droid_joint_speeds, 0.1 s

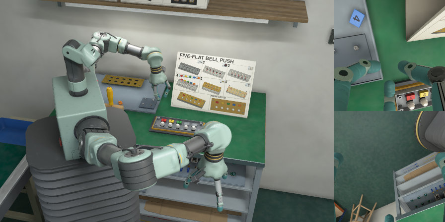R joints -17 118 19 109 -94 98 86, 383 -437 276, 0 0 -100, 0 100 0, 142, tips 0 -82 147, 71 41 147, -71 41 147. L joints 90 71 -102 102 -113 83 -2, 460 414 78, 10 -11 -99, 99 -13 11, 31, tips 0 23 146, 20 -12 147, -21 -12 146. Torso joints 354. Base. Camera -16 -1226 1254, 24 76 -60, 96 -30 0

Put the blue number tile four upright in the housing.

[-0.01, 0.00, 0.00, 0.00, 0.00, 0.00, 0.00, 0.00, 0.000, 0.000, 0.000, 0.000, 0.000, 0.000, 0.000, 0.000, 0.000, -0.09, 0.14, 0.04, -0.60, 0.46, -0.17, -1.97, 0.78, 0.000, 0.000, 0.000, 0.000, 0.000, 0.000, 0.000, 0.000, 0.000, 0.000, 0.000, 0.000, 0.00]
